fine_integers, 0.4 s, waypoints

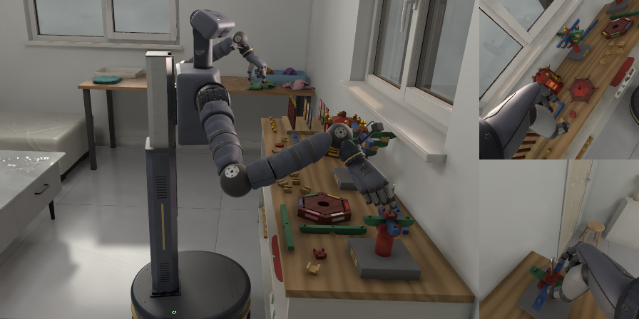R 498 -641 195, 51 -2 -86, -1 -100 2, 36, tips 15 11 124, 15 81 126, 7 44 73, -10 42 63, -22 39 58. L 340 399 331, -1 0 -100, -83 56 0, 21, tips 15 -22 124, 15 -72 125, 7 -44 74, -10 -40 66, -22 -39 59. Base. Camera -74 -1596 694, 16 92 -35, 99 -16 3
49808,-64107,19526,30053,-123,8326,3593,1454,1136,12424,1453,8106,12587,666,4353,7279,-1038,4168,6312,-2179,3904,5803,33960,39935,33103,14735,-27676,8,2090,1485,-2191,12434,1524,-7181,12502,663,-4382,7366,-1000,-4015,6594,-2159,-3937,5929,0,0,0

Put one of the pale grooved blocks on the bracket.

42778,-64705,16352,31002,5679,4409,3551,1539,1232,12426,1455,8137,12588,667,4353,7360,-1018,4119,6511,-2076,3905,5975,33926,39906,33126,14737,-27681,5,2045,1502,-2115,12407,1497,-7186,12529,662,-4349,7345,-1003,-4021,6582,-2142,-3933,5899,0,0,0
